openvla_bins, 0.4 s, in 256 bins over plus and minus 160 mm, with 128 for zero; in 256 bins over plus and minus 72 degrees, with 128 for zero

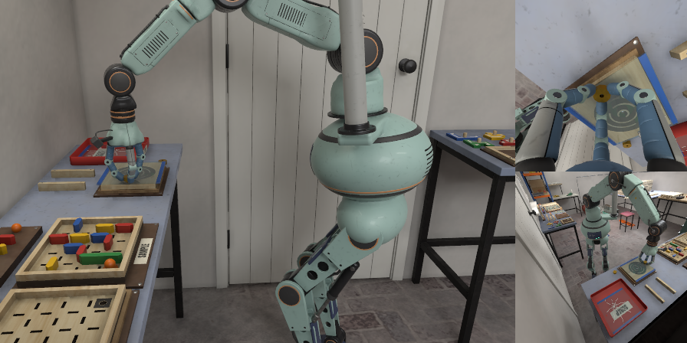R -340 11 1152, -1 94 35, -49 -31 82, 20, tips 0 -17 146, 17 9 146, -15 9 146. Base. Camera 457, 2 -94 -34

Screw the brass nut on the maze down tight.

128 128 128 127 173 145 8 128 128 128 127 129 128 127 127 128 128 128 128
